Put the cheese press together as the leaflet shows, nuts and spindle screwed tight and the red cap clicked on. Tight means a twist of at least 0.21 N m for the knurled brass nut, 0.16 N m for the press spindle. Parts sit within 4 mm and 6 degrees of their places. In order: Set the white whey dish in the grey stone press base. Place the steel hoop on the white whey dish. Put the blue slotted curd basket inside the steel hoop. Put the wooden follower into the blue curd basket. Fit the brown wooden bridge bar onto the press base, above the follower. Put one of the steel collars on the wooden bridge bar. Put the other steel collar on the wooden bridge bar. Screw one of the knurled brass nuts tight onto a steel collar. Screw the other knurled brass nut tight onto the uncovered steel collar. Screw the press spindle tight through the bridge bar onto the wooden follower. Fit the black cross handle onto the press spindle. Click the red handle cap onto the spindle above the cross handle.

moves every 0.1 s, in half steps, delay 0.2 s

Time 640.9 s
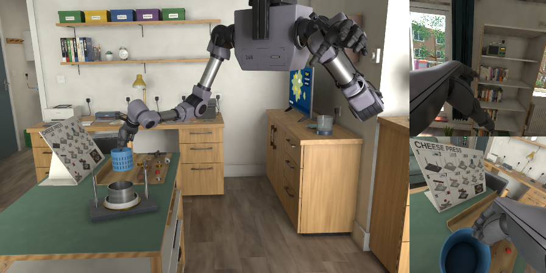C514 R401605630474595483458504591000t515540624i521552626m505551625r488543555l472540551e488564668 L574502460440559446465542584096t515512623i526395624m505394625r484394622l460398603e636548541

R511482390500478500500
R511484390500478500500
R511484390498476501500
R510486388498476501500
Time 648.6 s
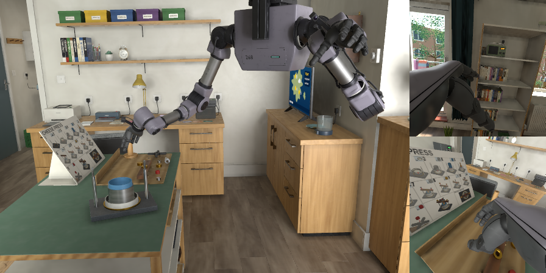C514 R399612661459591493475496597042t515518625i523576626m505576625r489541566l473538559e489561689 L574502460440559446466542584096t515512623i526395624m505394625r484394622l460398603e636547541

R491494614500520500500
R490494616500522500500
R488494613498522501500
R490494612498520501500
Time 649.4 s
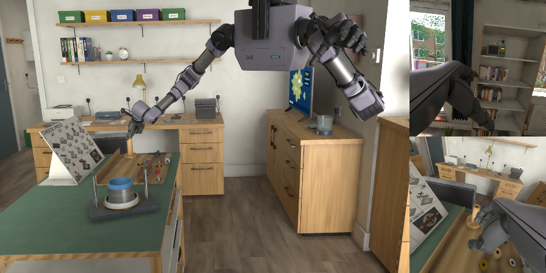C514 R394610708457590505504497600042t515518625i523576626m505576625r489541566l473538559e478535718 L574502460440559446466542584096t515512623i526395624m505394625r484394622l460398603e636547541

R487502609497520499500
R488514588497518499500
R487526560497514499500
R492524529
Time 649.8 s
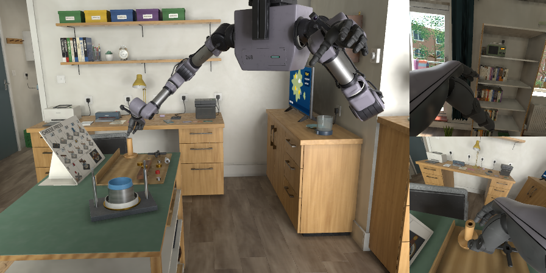C514 R392610731458591509519499598042t515518625i523576626m505576625r489541566l473538559e474525722 L574502460440559446466542584096t515512623i526395624m505394625r484394622l460398603e636547541

hold
hold
hold
hold
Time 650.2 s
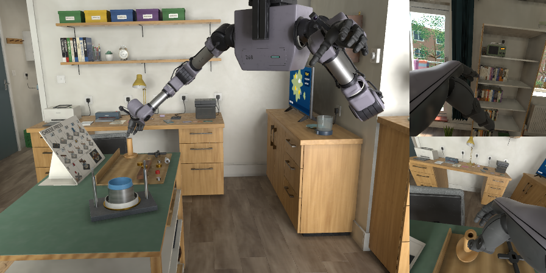C514 R390614739459591510525500597042t515518625i523576626m505576625r489541566l473538559e474530719 L574502460440559446466542584096t515512623i526395624m505394625r484394622l460398603e636548541

hold
hold
R502500499
hold
hold
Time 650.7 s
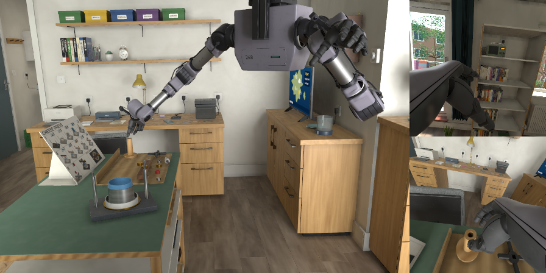C514 R390614739459591510525500597042t515518625i523576626m505576625r489541566l473538559e474531719 L574502460440559446466542584096t515512623i526395624m505394625r484394622l460398603e636548541

hold
R492520502
R487540504t500505500i500498500m500498500
R489550501t500508500i499494500m500495500
R490544503t500510500i499491500m500492500
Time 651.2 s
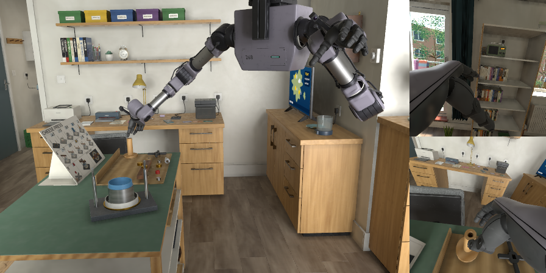C514 R389615739459591511525500597042t515518625i523576626m505576625r489541566l473538559e474532717 L574502460440559446466542584096t515512623i526395624m505394625r484394622l460398603e636548541

R494528501i499490500m500490500
Rt500501500i499494500m500495500
R500502500t501508498i500496499m500498499
Rt502523493i499491497m500493497r500500498l500500498
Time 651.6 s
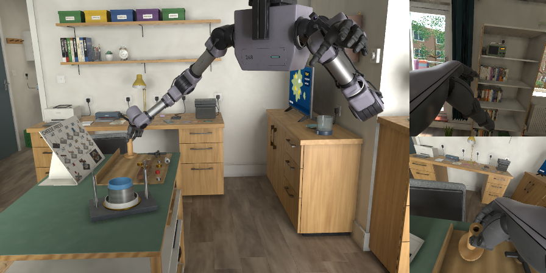C514 R387624739460591510525500597027t515526625i522568626m505568626r489541566l473538559e473542706 L574502460440559446465542584096t515512623i526395624m505394625r484394622l460398603e636548541

Rt504534486i499485494m500487494r500500497
Rt504536485i499482494m500484493r500500497l500500497
Ri498481494r500500497
Rm500483493r500500497l500500498
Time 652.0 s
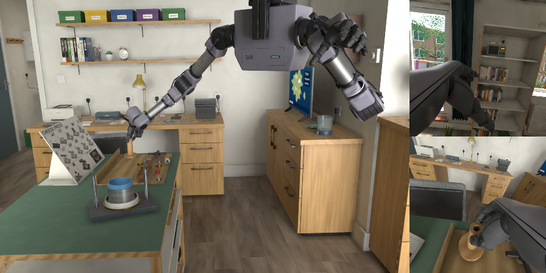C514 R387624739459591510525500597023t514529624i522567625m505567625r489541563l473538558e473543705 L574502460440559446466542584096t515512623i526395624m505394625r484394622l460398603e636548541

Rr500500497l500500498
Rr500501497l500500498
R502490495500498500500
R503470483500494500500t505535485r500501497l500501498
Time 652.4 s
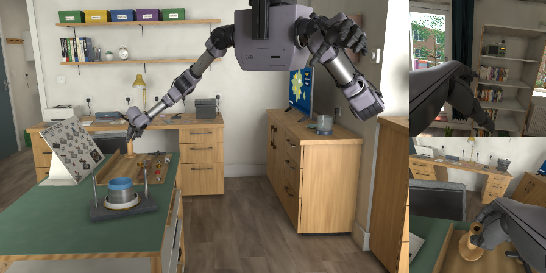C514 R387624739459591510525500597023t514529624i522567626m505567625r489541560l473538555e473543705 L574502460440559446466542584096t515512623i526395624m505394625r484394622l460398603e636548541

R506458457500486500500
R510462424500478500500
R517472398500472500500r500501499l500501498
R516476387498470501500
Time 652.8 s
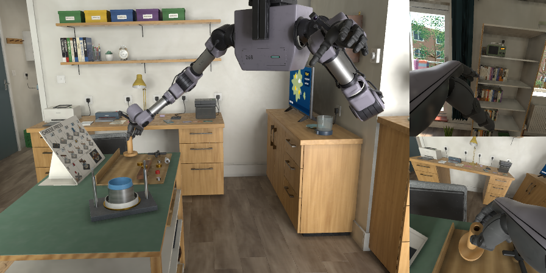C514 R388618733459591508518500598023t514529624i522567626m505567625r488542556l473539553e476536716 L574502460440559446466542584096t515512623i526395624m505394625r484394622l460398603e636548541

R516476387497470499500
R517478389499470498500
R516478387500468500500
R516478387500470500500
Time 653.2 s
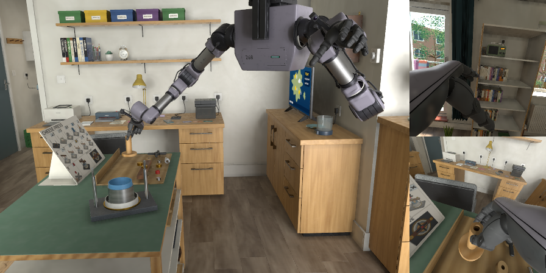C514 R392614714458591500501500600023t514529624i522567626m505567625r488543556l472539551e478533719 L574502460440559446466542584096t515512623i526395624m505394625r484394622l460398603e636548541

R514478388500470500500
R515480390497470499500
R517480389497470499500
R516480392500470500500
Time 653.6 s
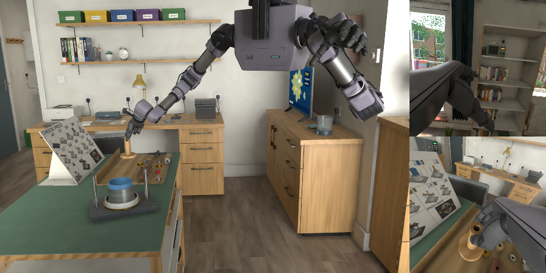C514 R396608688459591491477499597023t514529624i522567626m505567625r488543556l472539551e482540716 L574502460440559446465542584096t515512623i526395624m505394625r484394622l460398603e636548541

R516480387500470500500
R517480389500472500500
R515480390498472501500
R517480389498470501500
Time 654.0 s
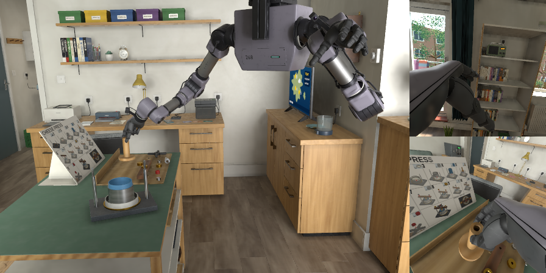C514 R399605668462591483459500591023t514529624i522567626m505567625r488543556l472539551e486549709 L574502460440559446465542584096t515512623i526395624m505394625r484394622l460398603e636548541

R517482389500470500500
R515480390500470500500t506534485l500501500
R514480388500470500500
R515480390498470501500
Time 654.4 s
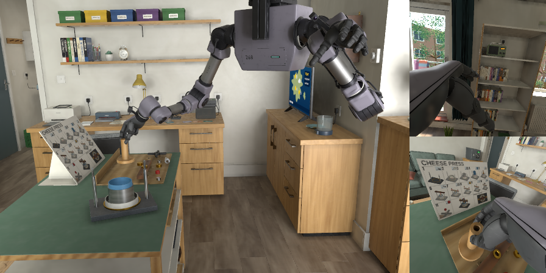C514 R403601645466591476442500581023t514529624i522567626m505567625r488543556l472539551e491559695 L574502460440559446465542584096t515512623i526395624m505394625r484394622l460398603e636548541

R516482387498470501500
R516482387498470501500
R515482390500472500500
R515482390500472500500
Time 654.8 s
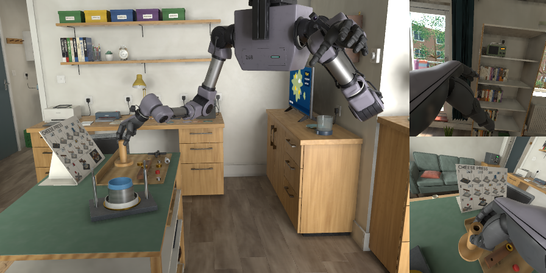C514 R406597622472591469426500567023t515529624i522567626m505567625r488543556l472540551e496567677 L574502460440559446465542584096t515512623i526395624m505394625r484394622l460398603e636548541

R515482386498470501500
R516484387498470501500
R517484389500470500500
R516486387500470500500
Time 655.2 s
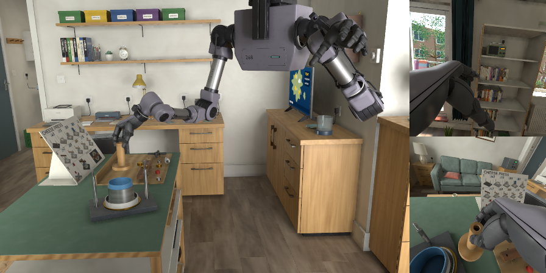C514 R410593599479591464414499551023t515529624i522567626m505567625r488543556l472540551e500569659 L574502460440559446465542584096t515512623i526395624m505394625r484394622l460398603e636548541

R513498400500472500500
R510516426497478499500
R507522459498486501500
R503514483498492501500
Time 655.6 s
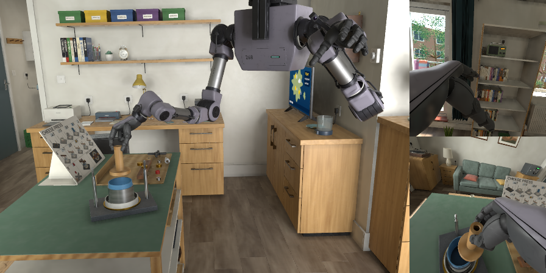C514 R414591576486591461405499532023t515529624i522567626m505567625r488543556l472540551e502567642 L574502460440559446465542584096t515512623i526395624m505394625r484394622l460398603e636548541

R501504497
hold
hold
R500514500501500502500
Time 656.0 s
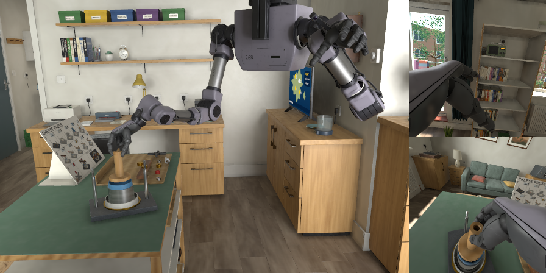C514 R415594571489591459403499525023t515529624i522567626m505567625r488543556l472540551e503566639 L574502460440559446466542584096t515512623i526395624m505394625r484394622l460398603e636548541

R500532500504502503500
R500552500
R500564500
R499576503
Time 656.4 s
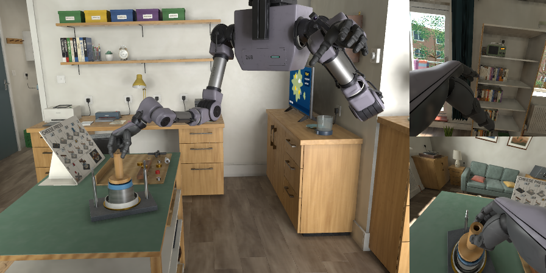C514 R415597571488591460403498525023t515529624i522567626m505567625r488543556l472540551e504566639 L574502460440559446466542584096t515512623i526395624m505394625r484394622l460398603e636548541

R501580502
R500564500
R500544500
R500522500
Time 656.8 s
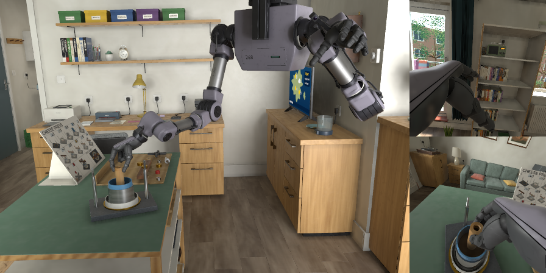C514 R415612571488591461403498526023t515529624i522567626m505567625r488543556l472540551e504566640 L574502460440559446466542584096t515512623i526395624m505394625r484394622l460398603e636548541

hold
hold
hold
Rt502518495i499490497m500491497
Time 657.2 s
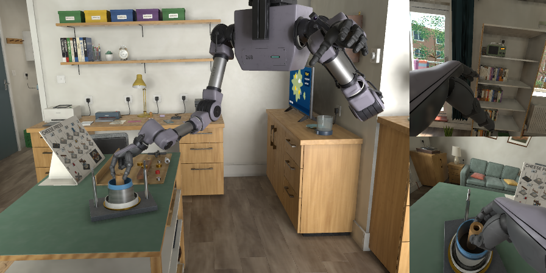C514 R415618571487591461403498526023t515529624i522567626m505567625r488543556l472540551e504566640 L574502460440559446466542584096t515512623i526395624m505394625r484394622l460398603e636548541

R500502500t499500500i500499500m500499500
Rt500499500i500501500m500501500
hold
Rt500500499i500501500m500501500
Ri500501500m500501500
Rt500496500i500504500m500505500
Rt500490500i501508499m500509500r500498505l500499504
Rt500492500i501506499m500507500r500497506
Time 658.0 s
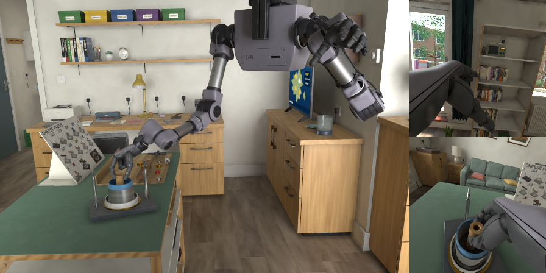C514 R415618571487591461403498526028t515526624i523570626m505570625r488543556l472540551e503566640 L574502460440559446466542584096t515512623i526395624m505394625r484394622l460398603e636548541

Rt500496500i500502500m500502500r500498507l500499504
Rm500499500r500499505l500499504
Rm500498500r500500504l500499504
Rl500499503
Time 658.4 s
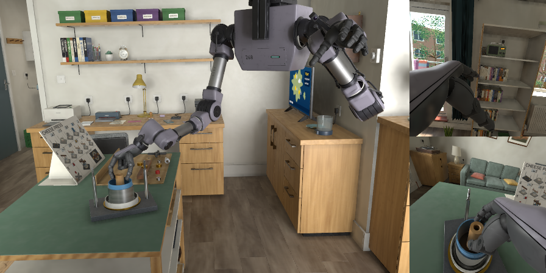C514 R415618571488591461403498526044t515518624i523577625m505577625r489540562l473539555e503566640 L574502460440559446466542584096t515512623i526395624m505394625r484394622l460398603e636548541

hold
hold
R501480511502500504500
R502466528504498507500t500498500i500502500m500502500
R507476564506498513500t500497500i500503500m500503500
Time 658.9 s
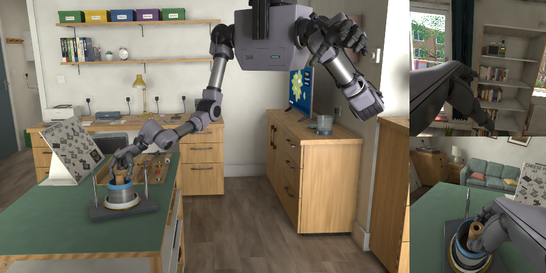C514 R415618571487591461403498526042t515518624i523576626m505576625r489540566l473538559e503566640 L574502460440559446466542584096t515512623i526395624m505394625r484394622l460398603e636548541

R509500596509496518500
R511514613509496518500
R509516614507494514500
R507516615507494510500
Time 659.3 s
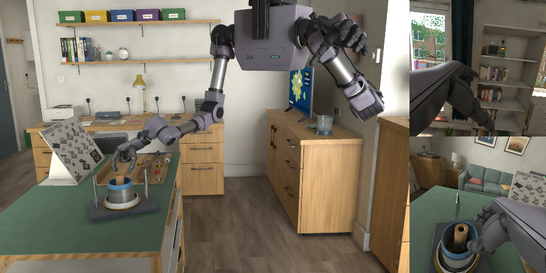C514 R415614582480591464404489524047t515516624i523578626m505578625r489540566l473538559e508570651 L574502460440559446466542584096t515512623i526395624m505394625r484394622l460398603e636547541

R508518616505494506500
R508518616504494505500
R506520613504492500500
R507520615506492499500
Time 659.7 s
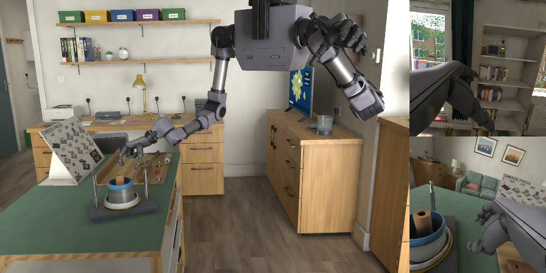C514 R417617606475591468404480519048t515515624i523578626m505578625r489540566l473538559e511571674 L574502460440559446466542584096t515512623i526395624m505394625r484394622l460398603e636547541

R506518613504492498500
R507520615505492496500
R505520615504492494500
R504522614505492491500
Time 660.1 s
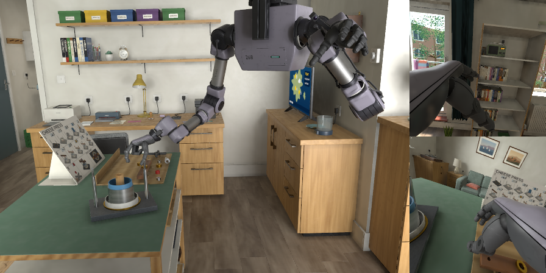C514 R418621629476592469403479513048t515515624i523578626m505579625r489540566l473538559e510564697 L574502460440559446466542584096t515512623i526395624m505394625r484394622l460398603e636547541

R504524614503490487500
R503526615503490483500
R504528607504490480500
R502536577504490480500
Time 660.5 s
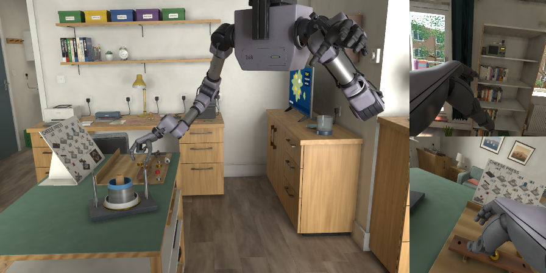C514 R419626656486594470401487505048t515515624i523578626m505579625r489540566l473538559e502546721 L574502460440559446466542584096t515512623i526395624m505394625r484394622l460398603e636547541

R501540547503492483500
R500528518502496490500
R501512506
R501502502502500499500
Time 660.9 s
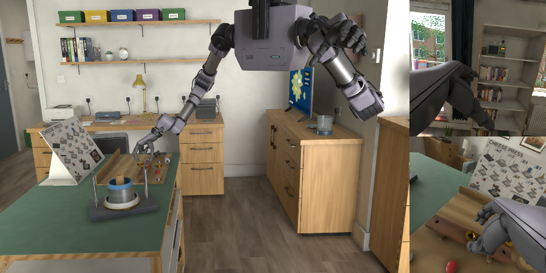C514 R420634670499596472400499499048t515515624i523578626m505579625r489540566l473538559e499542724 L574502460440559446466542584096t515512623i526395624m505394625r484394622l460398603e636548541

hold
hold
R499516494
R498534487t500502500i500498500m500498500
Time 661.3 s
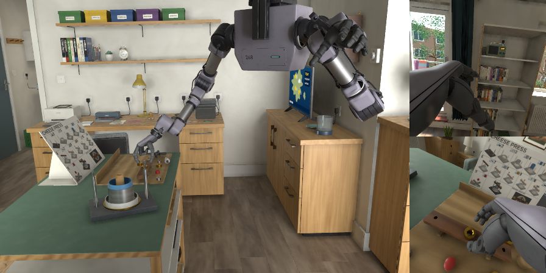C514 R420634670500596472400500499048t515515624i523578626m505579625r489540566l473538559e499542724 L574502460440559446466542584096t515512623i526395624m505394625r484394622l460398603e636548541

R501542484t500506500i499494500m500495500
R501538488t500509500i499491500m500492500
R500522496t500510500i499490500m500490500
R499510498t500510500i499494500
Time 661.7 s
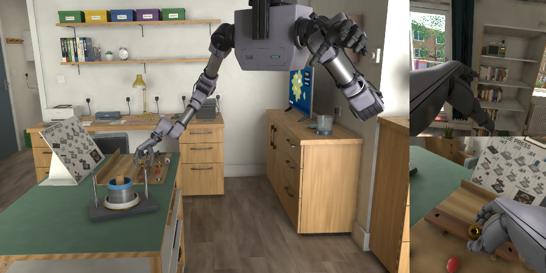C514 R420641668500596472400500499040t515519624i523574626m505575625r489540566l473538559e502550717 L574502460440559446465542584096t515512623i526395624m505394625r484394622l460398603e636548541

Rt501504499i500496499m500498499
Rt502518495i499490497m500493497r500500498l500500499
Rt503531489i499484495m500487494r500500497l500500497
Rt504534487i499482494m500485493r500500497
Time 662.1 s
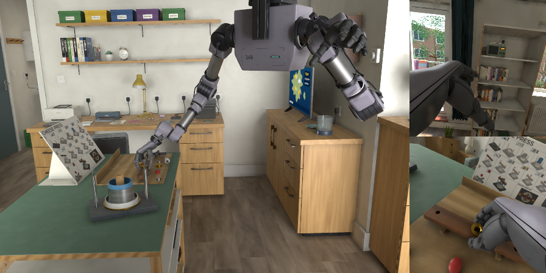C514 R420642668500596472400500499032t515522625i522570626m505570626r489540566l473538559e502551716 L574502460440559446466542584096t515512623i526395624m505394625r484394622l460398603e636548541

Rt504535487i498481494m500483494r500500497l500500498
Rt504534487r500500497l500500498
Rr500500497l500500498
Rr500501497l500500498
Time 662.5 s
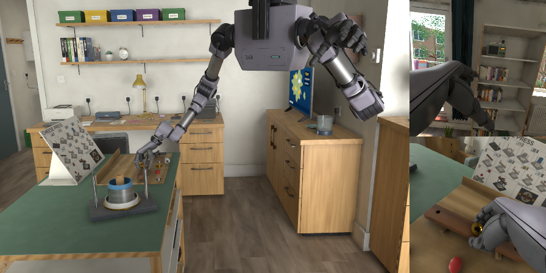C514 R420643668500596472400500499029t515524624i522569625m505569625r489540562l473538556e502551716 L574502460440559446466542584096t515512623i526395624m505394625r484394622l460398603e636548541

hold
Rr500501498l500501498
hold
hold
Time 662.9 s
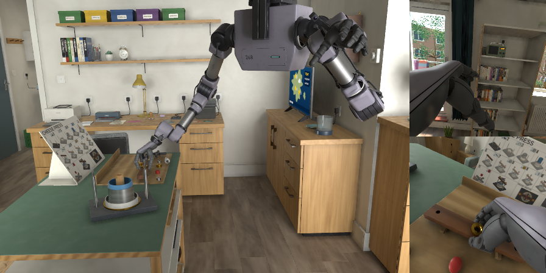C514 R420643668500596472400500499029t515524624i522569625m505569625r488541557l473539552e502551716 L574502460440559446466542584096t515512623i526395624m505394625r484394622l460398603e636548541

R501484502500506500500r500501499l500501499
R501468502500514500500
R500462500500526500500
R501466497500536500500
R503472496500540500500
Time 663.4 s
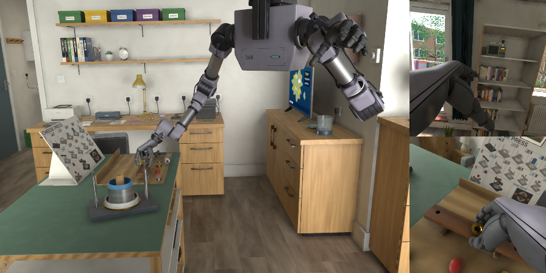C514 R420638668498596473400500509029t514524624i522569625m505569625r488542556l472540552e502548719 L574502460440559446466542584096t515512623i526395624m505394625r484394622l460398603e636548541

R502474499500538500500
R500484500500524500500
R500492500
hold
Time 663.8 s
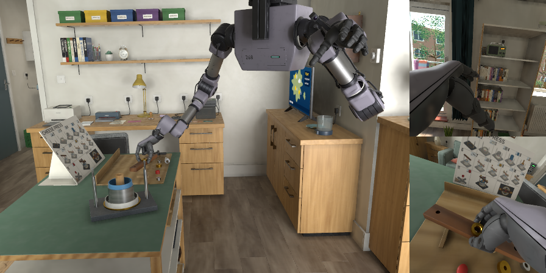C514 R420633668491596474405500532029t514524624i522569625m505569625r488542556l472540552e503548720 L574502460440559446466542584096t515512623i526395624m505394625r484394622l460398603e636548541

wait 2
B505503498
B515509495
B527516492
B538522489
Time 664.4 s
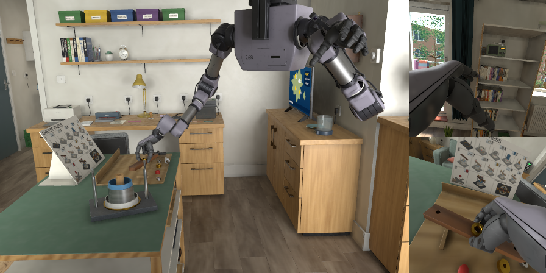C514 R420633668491596474406500533029t514524624i522569625m505569625r488542556l472540552e503548719 L574503460440559446466542584096t515512623i526395624m505394625r484394622l460398603e636548541

B547528486
B553531484
B558534482
B558534482
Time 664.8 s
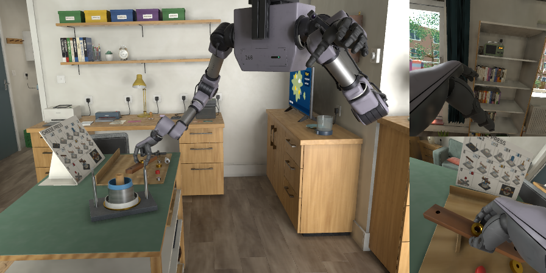C514 R419633654490596475407500537029t514524624i522569625m505569625r488542556l472540552e503548699 L565503441438559448469542585096t515512623i526395624m505394625r484394622l460398603e629548515

B557534482
B554532483
B548528485
B540523487
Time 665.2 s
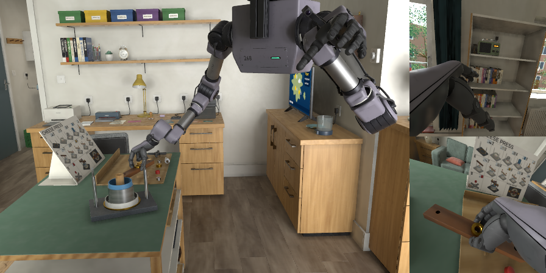C514 R417633634489596475409500541029t514524624i522569625m505569625r488542556l472540552e503548676 L551502414436559451473542587096t515512623i526395624m505394625r484394622l460398603e619548486

B530518490
B519512494
hold
hold
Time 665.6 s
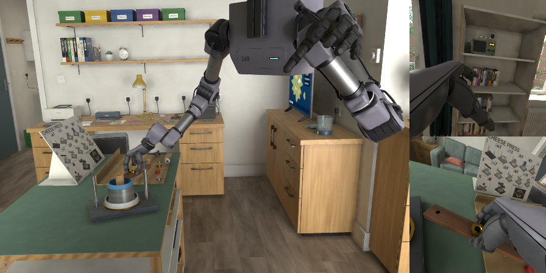C514 R414633622488596475410500544029t514524624i522569625m505569625r488542556l472540552e503548664 L542502398434559453476542587096t515512623i526395624m505394625r484394622l460398603e614548471

hold
hold
hold
hold
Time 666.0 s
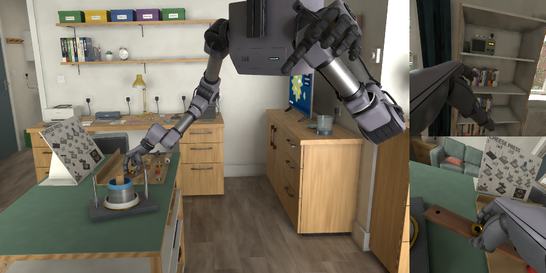C514 R414633621488596476410500545029t514524624i522569625m505569625r488542556l472540552e503548662 L541502396434559454476542588096t515512623i526395624m505394625r484394622l460398603e613548469

R500476500500508500500
R500450496500516500500
R499430476500524500500
R497422453500530500500
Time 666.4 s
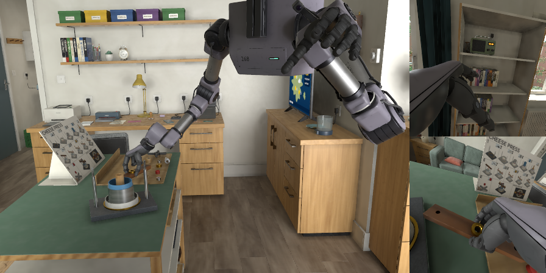C514 R414631621487596476411500546029t514524624i522569625m505569625r488542556l472540552e502547663 L541502396434559454476542588096t515512623i526395624m505394625r484394622l460398603e613548469

R497422430500534500500t506534486r500501499l500501499
R496428419501536502500
R497438412500536500500
R495440409500536500500
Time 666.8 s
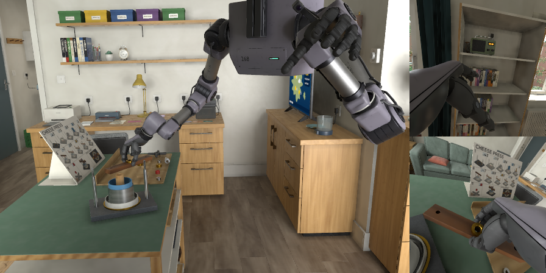C514 R414616613483596479422500563029t515524624i522569625m505569625r488543556l472540551e500548662 L541502396434559454476542588096t515512623i526395624m505394625r484394622l460398603e613548469

R494442407502534499500
R494444407502534499500
R495448404500534500500
R494454405500534500500
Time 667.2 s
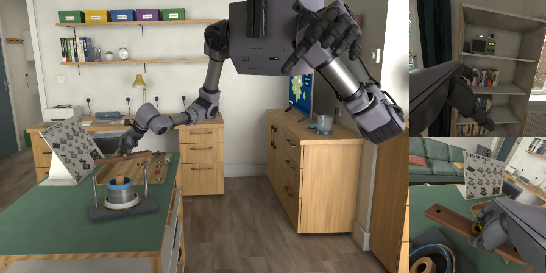C514 R413604596478596484440499580029t516524624i522569625m505569625r488543555l472541551e501564638 L541502396434559453476542587096t515512623i526395624m505394625r484394622l460398603e613548469

R497480426502528499500t503534487
R497506453503522501500
R501516479
R500508491500504500500
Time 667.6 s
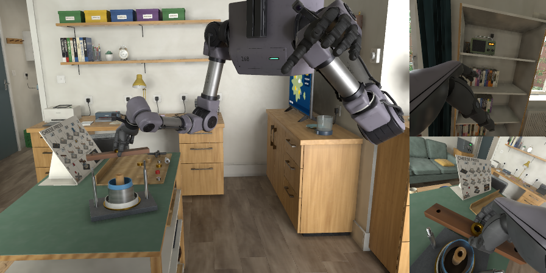C514 R412595578475596490460499592029t516524624i522569625m505569625r488543555l472541551e498570608 L541502396434559453476542587096t515512623i526395624m505394625r484394622l460398603e613548469

hold
R498498501
hold
hold
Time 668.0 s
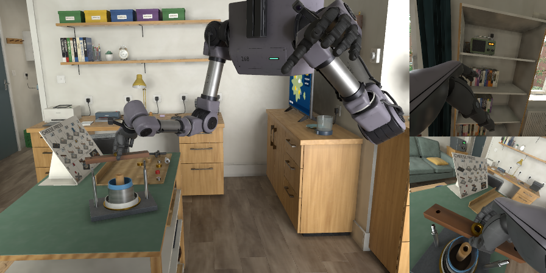C514 R412598576474596492465498594029t515524624i522569625m505569625r488543555l472541551e498570603 L541502396434559454476542587096t515512623i526395624m505394625r484394622l460398603e613548469

hold
R499498503
hold
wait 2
R506504486
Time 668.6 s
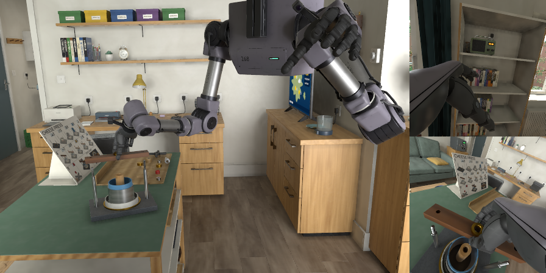C514 R412597576474596492465498594029t515524624i522569625m505569625r488543555l472541551e498570603 L541502396434559454476542588096t515512623i526395624m505394625r484394622l460398603e613548469

R511510472
R512514470502500499500
R506514481
R503510492
R501508497
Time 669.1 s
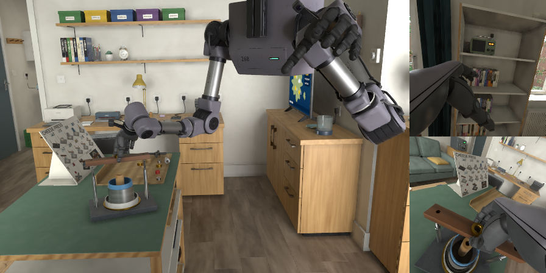C514 R414599572474596492465498594029t515524624i522569625m505569625r488543555l472541551e500570599 L541502396434559454476542587096t515512623i526395624m505394625r484394622l460398603e613548469

R500504500
R501504502
hold
R498502501
